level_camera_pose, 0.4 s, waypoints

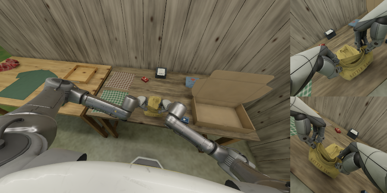R 117 640 369, -18 98 1, -2 -1 100, 0, tips 19 51 131, 26 62 136, 5 60 135, -11 54 132. L 0 639 393, 17 98 -4, -32 1 -95, 0, tips 19 -51 131, 24 -63 137, 5 -59 134, -11 -54 132. Base. Head 9 52. Camera 733, 0 79 62, 100 0 0
R529660342482598501498499600000t500500500i500500500m500500500r500500500 L500660348517598496468501405000t500500500i500500500m500500500r500500500 B500500500 E500500

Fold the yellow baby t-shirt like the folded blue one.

R531659351481597485498515599000t503530483i494475488m500489495r500501500 L502659357514597481469486406000t503472484i497526488m500510495
